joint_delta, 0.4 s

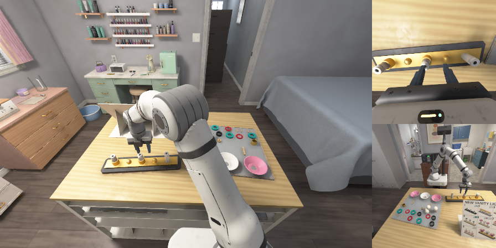R joints -43 34 92 0 54 37, 482 393 941, 0 -1 -100, 10 -100 0, 46. Torso joints 471. Base. Camera 9 154 1514, 78 2 -63, 3 -100 0

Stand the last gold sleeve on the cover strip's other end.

R592451583499466408504 B500500500
